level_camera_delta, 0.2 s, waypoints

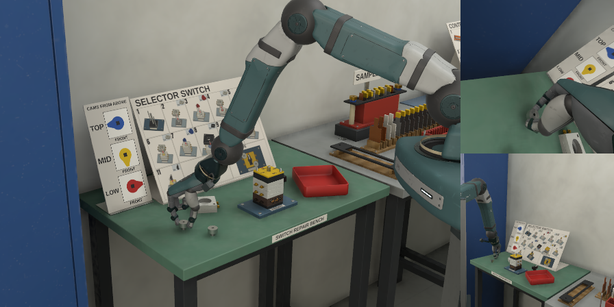R -115 734 1453, 0 100 0, -91 0 42, 10, tips 15 29 124, 15 62 125, 6 45 62. Base. Camera 757, 0 36 93, 100 0 0

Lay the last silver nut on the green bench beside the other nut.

R500501500500500500502t500498500i500502500m500500500 B500500500
